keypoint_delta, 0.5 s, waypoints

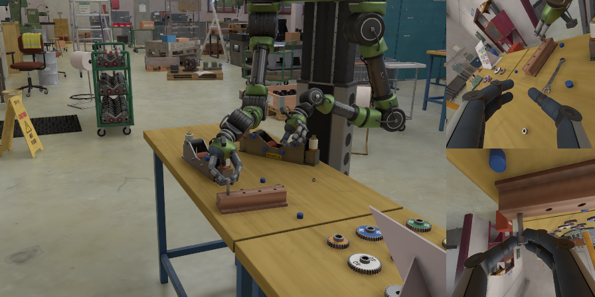R 12 497 1260, 12 56 -82, 99 0 15, 10, tips 0 -13 145, 12 13 146, -12 14 147. L 245 452 1502, -22 33 -92, -65 65 39, 23, tips 0 21 146, 12 -19 147, -12 -19 147. Base. Camera 595, 0 30 95, 100 0 0

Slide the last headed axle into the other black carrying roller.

R499486500510498501491498499t500513495i500489496m500488496 L500500500497503502502497498t500500500i500500500m500500500 B500500500
